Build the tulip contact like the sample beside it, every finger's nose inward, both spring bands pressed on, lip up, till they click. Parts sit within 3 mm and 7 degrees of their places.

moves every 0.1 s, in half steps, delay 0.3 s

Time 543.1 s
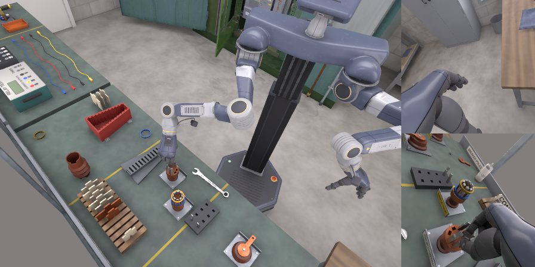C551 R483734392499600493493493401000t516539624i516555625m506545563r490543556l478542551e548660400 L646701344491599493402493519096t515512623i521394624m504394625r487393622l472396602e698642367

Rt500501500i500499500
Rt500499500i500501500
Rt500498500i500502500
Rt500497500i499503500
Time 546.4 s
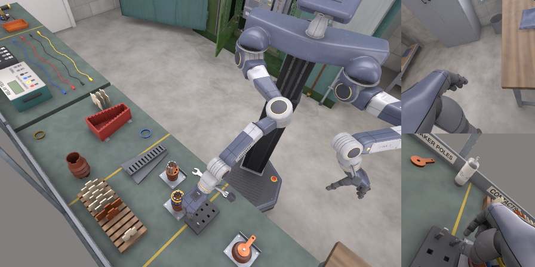C551 R507742336494600496425493434004t515533624i516561626m506544574r490540566l479539559e583657401 L647701344491599493402493519096t515512623i521394624m504394625r487393622l472396602e698642367

Re493504498
hold
hold
hold
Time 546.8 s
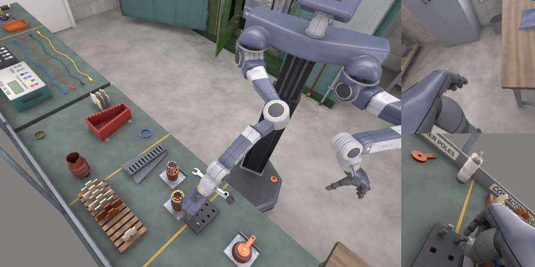C551 R507746336494600496425493434004t515533624i516561626m506544574r490540566l479539559e581661401 L646701344491599493402493519096t515512623i521394624m504394625r487393622l472396602e698641367

hold
hold
R499498504
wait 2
Rt499504500i500494500
hold
Rt500504500i501493500
Rt500504500i501494499
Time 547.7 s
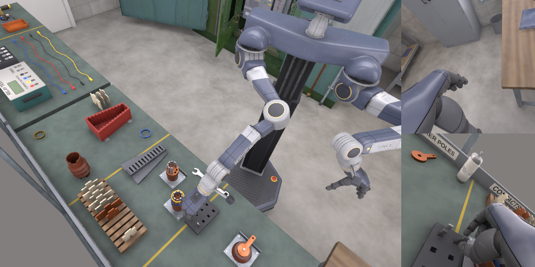C551 R507746336494600496425493434003t515534624i516560626m506544574r490540566l479539559e581660401 L647701344491599493402493519096t515512623i521394624m504394625r487393622l472396602e698641367

Rt501502500i501496499
Rt501506498i501493497m500500499r500500499l500500499
Rt502511496i502490496m500500497r500500497l500500497
Rt501512495i502489495l501500497
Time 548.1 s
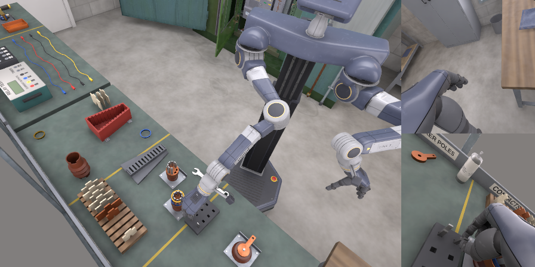C551 R507746336494600496425493434000t515536625i516555626m506544574r490540566l479539559e581660401 L647701344491599493402493519096t515512623i521394624m504394625r487393622l472396602e698641367

R499496502t501512496i502488496m500500497r500500497
R499482504m500500497r500500497l501501498
R497462505m500500497l500500498
R496440509500496500500m500500497r500500497l500500498
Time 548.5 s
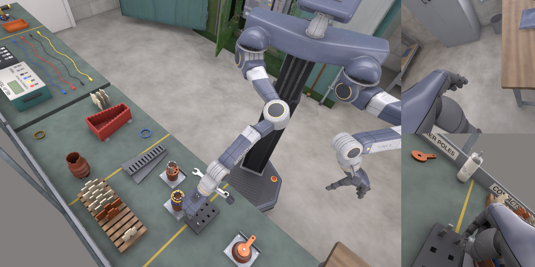C551 R507746336494600496425493434000t515538624i517554625m506544571r490540563l479539556e581660401 L646701344491599493402493519096t515512623i521394624m504394625r487393622l472396602e698641367

R494428516500490500500m500500497r500501497l500500498
R490432525499480498500e490428494
R487442535499472498500m500500497r500501498l500501498e489448497
R481446544500466500500e494470500
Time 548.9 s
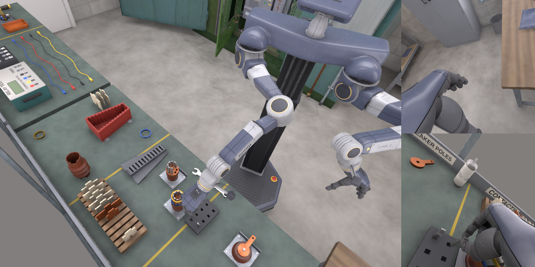C551 R507736337494600495426493433000t515538624i517554626m507544567r490540560l479540554e583655401 L647701344491599493402493519096t515512623i521394624m504394625r487393622l472396602e698641367

R475442554500452500500e482482496
R472444564500442500500t502511496m500501498r500501499l500501499e461482492
R469460570500436500500e435484489
R468476575500432500500e420496488
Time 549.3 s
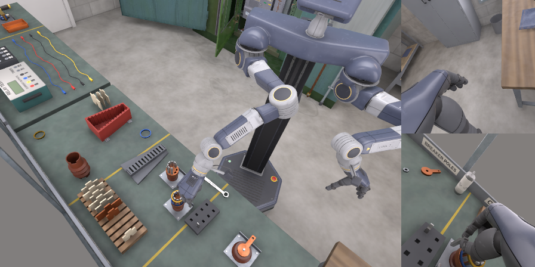C551 R503722346497600494447493415000t515538624i517554626m507544564r490541557l478541552e581642400 L646701344491599493402493519096t515512623i521394624m504394625r487393622l472396602e698641367

R466486575500430500500r499501499e402504491
R465494578500430500500e398512496
R466496580502428499500e393516504
R467496579502430499500e399518511
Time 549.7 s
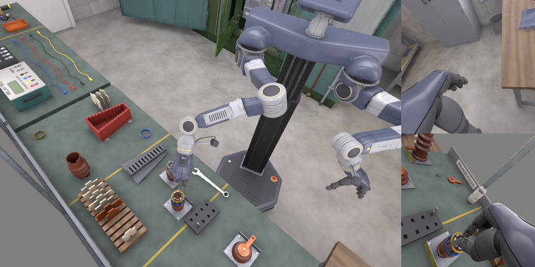C551 R496715361499600493494493400000t515538624i517554626m507545562r490542556l478542551e565640398 L646701344491599493402493519096t515512623i521394624m504394625r487393622l472396602e698641367

R472496574501436498500e407510517
R475498563501446498500e424508518
R480506549502458499500
R487518535502470499500
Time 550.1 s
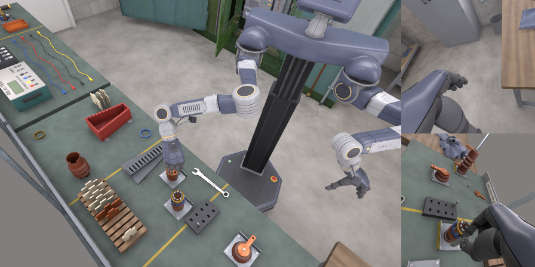C551 R490714377503600493543493410000t515538624i517554626m507545562r489542556l478542551e545642400 L646701344491599493402493519096t515512623i521394624m504394625r487393622l472396602e698641367

R494532522500480500500
R497540513500488500500
R500548506
R501546502
